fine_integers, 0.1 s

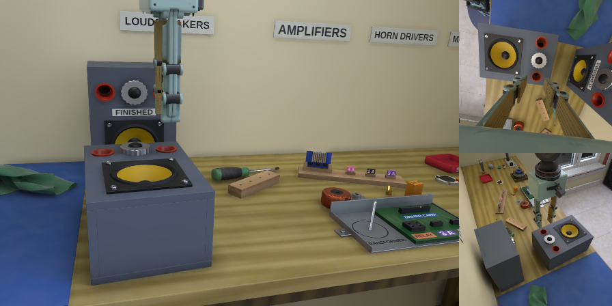R 565 -426 220, 1 -1 -100, 100 7 1, 50. Camera -162 -335 369, 91 -27 -31, -27 -96 5
56468,-42643,21986,21327,22935,-15,4956

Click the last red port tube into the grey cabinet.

54708,-42621,26780,21387,23000,-18,4956
